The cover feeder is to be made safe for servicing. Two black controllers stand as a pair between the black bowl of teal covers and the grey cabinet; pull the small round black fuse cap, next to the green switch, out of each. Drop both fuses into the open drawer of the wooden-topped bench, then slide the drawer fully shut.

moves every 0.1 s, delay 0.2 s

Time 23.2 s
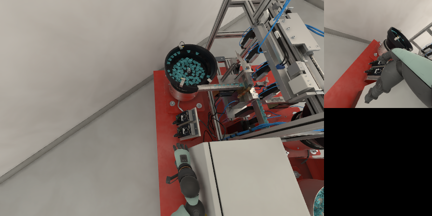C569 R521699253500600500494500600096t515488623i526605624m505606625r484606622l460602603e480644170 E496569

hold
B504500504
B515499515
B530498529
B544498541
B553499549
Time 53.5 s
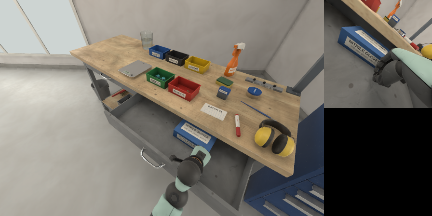C546 R542660319511598515560481578006t515536624i521558625m505556624r488543555l472541550e477650229 E557546

Rt500499499m500501500
Rt500497500i500503500m500503500
Rt500496500i500504500m500505500
Rr500499502l500499501
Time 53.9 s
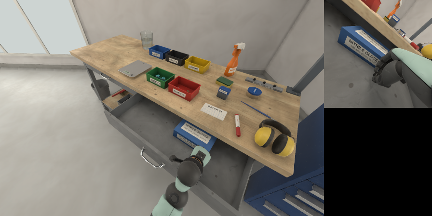C546 R542660319511598515560481577010t515534624i522560625m505558625r488543555l472541550e477650229 E557546

Ri500501500r500499505l501498505
Rr500499505l501498506
Rm500501500r500499505l500498506
Rr500499505l500499504
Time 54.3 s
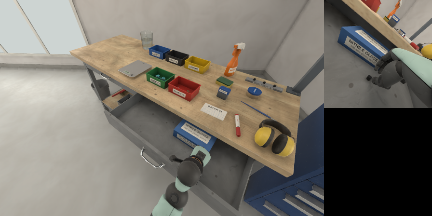C546 R542660319511598515560481577018t515530624i522564625m505562625r488542557l472539552e477650229 E557546

Rr500499505l500500503
Rr500499504l500500502
R500497500
R498484500502500498500
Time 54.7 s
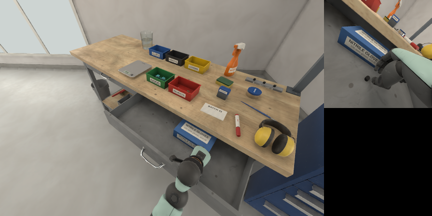C546 R542660319511598515560481577018t515530624i522563625m505563625r489541564l473538558e477650229 E557546

R497469500504500496500
R496458497506500495500
R497451494508500493500
R497450490509501492500e498500504
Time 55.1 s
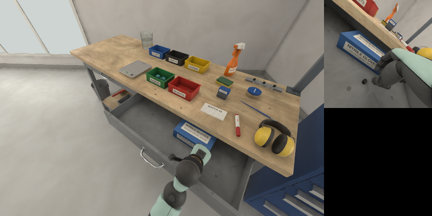C546 R541653319514597518560477577018t515530624i522563625m505563625r489540566l473538559e477650230 E557546

R499453485511502492500e495501501
R505462475512505490500e493505487
R514474463511508489500e489509473
R517485456510509489500
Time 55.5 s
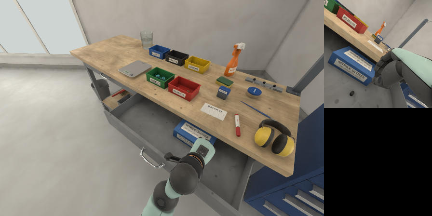C546 R540631316525591532557459571018t515530624i522563625m505563625r489540566l473538559e476650230 E557546

R519494453510511489500
R518501451509511490500
R515504450507511491500
R511507453507510492500
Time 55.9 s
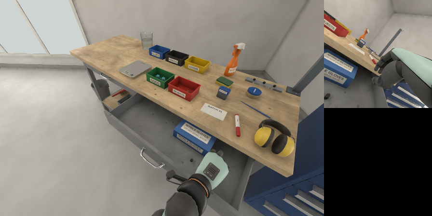C546 R548622298545579541557439555018t515530624i522563625m505563625r489540566l473538559e469654216 E557546

R507508459506508493500
R503509466505507494500
R501507474504505495500
R500504486
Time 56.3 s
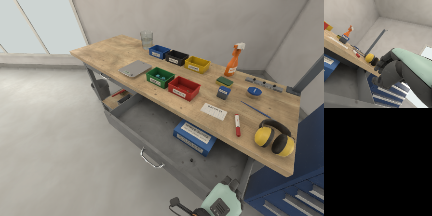C546 R554624277560569541556427540018t515530624i522563625m505563625r489540566l473538559e455655201 E557546

hold
R501500500
hold
hold
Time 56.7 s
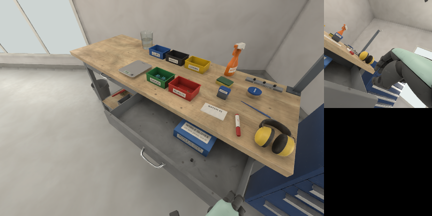C546 R554626270565564541554423535018t515530624i522563625m505563625r489540566l473538559e448655197 E557546

E498500
E484505
E458514
E426525
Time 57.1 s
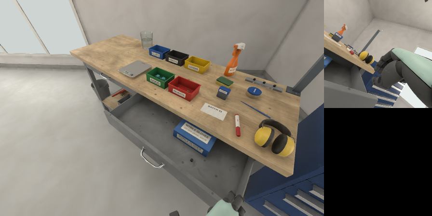C546 R554626270565564541554424535018t515530624i522563625m505563625r489540566l473538559e448655197 E557546

E395535
E371543
E357548
E354549
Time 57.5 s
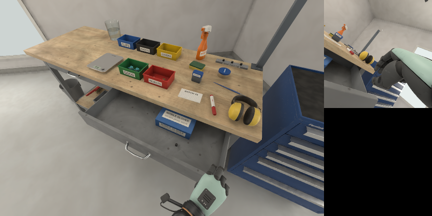C551 R541624284551565556543424548018t515530624i522563625m505563625r489540566l473538559e459653185 E542551

E363546
E384539
E414528
E449517
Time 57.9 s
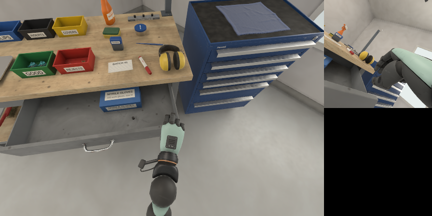C563 R503621302509565576506424564018t515530624i522563625m505563625r489540566l473538559e493649173 E506563

hold
hold
hold
hold
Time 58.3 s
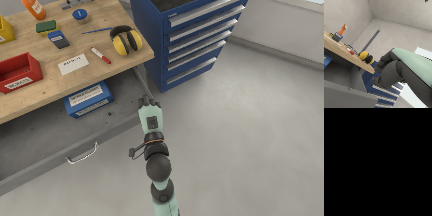C569 R483620301486565575487424563018t515530624i522563625m505563625r489540566l473538559e512648176 E489569

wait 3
B499497497
B498493491
B498487484
B497482477
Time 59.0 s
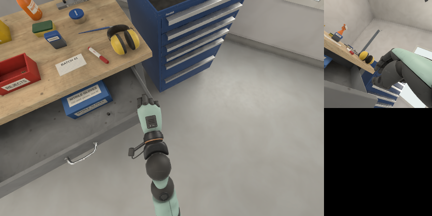C569 R482619301485564575487424563018t515530624i522563625m505563625r489540566l473538559e513648176 E489569

B495477471
B494473465
B493468459
B492464454
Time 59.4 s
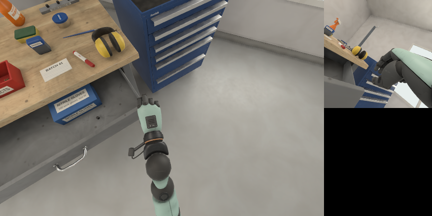C569 R482619301485564575487424563018t515530624i522563625m505563625r489540566l473538559e512648176 E489569

B490460448
B489456443
B488452439
B488449435
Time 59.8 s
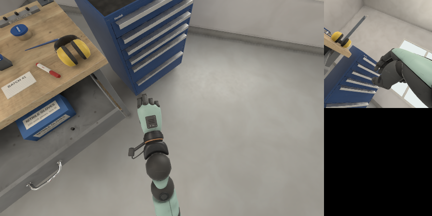C569 R482619301485565575487424563018t515530624i522563625m505563625r489540566l473538559e512648176 E489569

B487446430
B486444427
B485441424
B484439422
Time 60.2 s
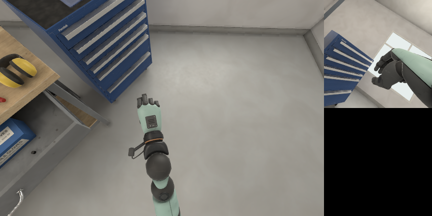C569 R482619301485565575487424563018t515530624i522563625m505563625r489540566l473538559e512648176 E489569

B483438420
R500501499500501500500 B483437418
B483436417
B483436417
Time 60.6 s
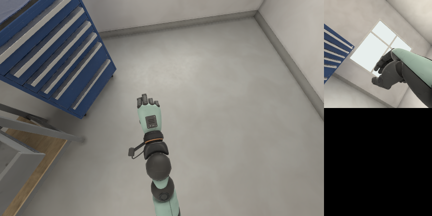C569 R482619301485565575487424563018t515530624i522563625m505563625r489540566l473538559e512648176 E489569

R501500500 B483436417
B483436418
B484437419
B484439420
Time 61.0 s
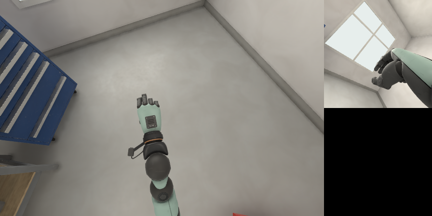C569 R482620301486565575487424563018t515530624i522563625m505563625r489540566l473538559e512648176 E489569

B484441423
B485442425
B486445429
B487448432
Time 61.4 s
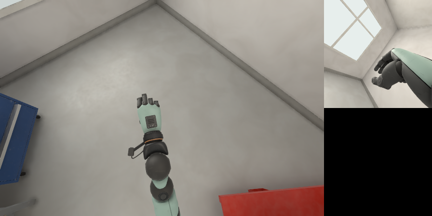C569 R482620301486565575487424563018t515530624i522563625m505563625r489540566l473538559e512648176 E489569

B488451436
B489454441
B490457446
B491462451
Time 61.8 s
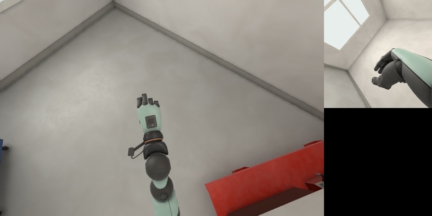C569 R482620301486565575487424563018t515530624i522563625m505563625r489540566l473538559e512648176 E489569

B492466456
B493470462
B495475468
B496480474
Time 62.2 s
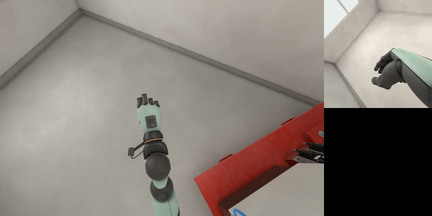C569 R482620301486565575487424563018t515530624i522563625m505563625r489540566l473538559e512648176 E489569

B497485480
B498490487
B499495494
B501498498
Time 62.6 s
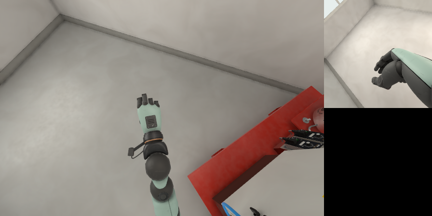C569 R482620301486565575487424563018t515530624i522563625m505563625r489540566l473538559e512648176 E489569

B504497497
B508493494
B512488490
B516484487
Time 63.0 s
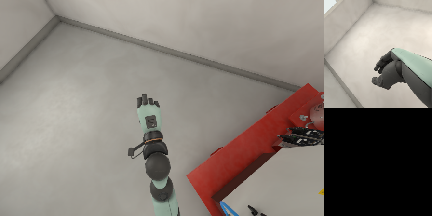C569 R482620301486565575487424563018t515530624i522563625m505563625r489540566l473538559e513648176 E489569

B519480484
B523477481
B526474477
B529471475
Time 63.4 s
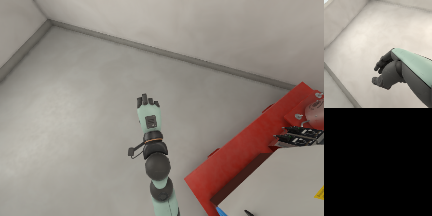C569 R482620301486564575487424563018t515530624i522563625m505563625r489540566l473538559e513648176 E489569

B532468473
B535464470
B538461467
B540459465
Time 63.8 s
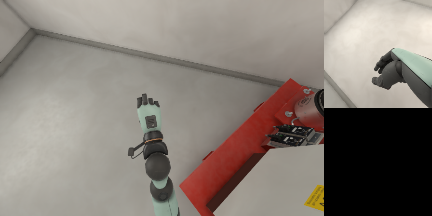C569 R482620301486565575487424563018t515530624i522563625m505563625r489540566l473538559e513648176 E489569

B542457464
B541453463
B539448461
B539445459
